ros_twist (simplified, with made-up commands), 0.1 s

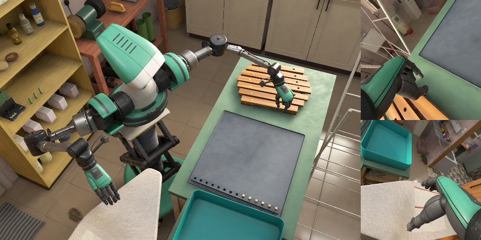R 345 -399 271, 0 0 -100, 100 0 0, 96, tips 15 -12 123, 21 106 124, 4 106 125, -12 107 122, -28 104 102. L 477 583 87, 1 0 -100, -100 8 -1, 10, tips 16 -29 124, 15 -65 125, 7 -43 74, -10 -40 66, -21 -39 59. Base. Camera 1050 -548 1449, -50 39 -77, 66 75 -6

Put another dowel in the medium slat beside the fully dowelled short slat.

right_twist: {linear: {x: 0.000, y: 0.000, z: 0.000}, angular: {x: 0.00, y: 0.00, z: 0.00}}
right_gripper: {position: 0.096}
right_thumb: {thumb_x: 0.000, thumb_y: 0.000, thumb_z: 0.000}
right_index: {index_x: 0.000, index_y: 0.000, index_z: 0.000}
right_middle: {middle_x: 0.000, middle_y: 0.000, middle_z: 0.000}
right_ring: {ring_x: 0.000, ring_y: 0.000, ring_z: 0.000}
right_little: {little_x: 0.000, little_y: 0.000, little_z: 0.000}
left_twist: {linear: {x: 0.084, y: -0.224, z: -0.003}, angular: {x: -0.03, y: -0.03, z: -0.22}}
left_gripper: {position: 0.007}
left_thumb: {thumb_x: 0.000, thumb_y: -0.029, thumb_z: -0.005}
left_index: {index_x: 0.001, index_y: 0.032, index_z: -0.008}
left_middle: {middle_x: 0.000, middle_y: 0.000, middle_z: 0.000}
left_ring: {ring_x: 0.000, ring_y: 0.000, ring_z: 0.000}
left_little: {little_x: 0.000, little_y: 0.000, little_z: 0.000}
cmd_vel: {linear: {x: 0.000, y: 0.000}, angular: {z: 0.00}}
